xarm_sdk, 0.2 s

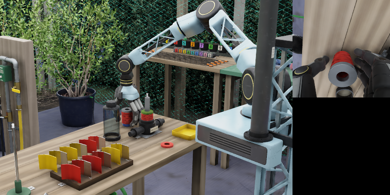R 809 23 34, 0 0 -100, -93 -36 0, 77, tips 0 -49 176, 30 46 178, 0 51 178, -30 47 178. Camera -770 1302 745, 72 -64 -28, -66 -75 0
arm.set_servo_cartesian([808.9, 22.7, 34.0, 179.9, -0.1, -68.8])
arm.set_gripper_position(430)
arm.move_thumb(0.0, -49.1, 175.6)
arm.move_index(30.3, 46.4, 178.1)
arm.move_middle(0.0, 51.2, 178.0)
arm.move_ring(-30.3, 46.7, 177.9)

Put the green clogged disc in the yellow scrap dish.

arm.set_servo_cartesian([809.0, 22.7, 41.3, 179.9, -0.1, -68.8])
arm.set_gripper_position(425)
arm.move_thumb(0.0, -50.1, 175.6)
arm.move_index(30.3, 46.9, 178.2)
arm.move_middle(0.0, 49.3, 178.1)
arm.move_ring(-30.3, 46.8, 178.0)
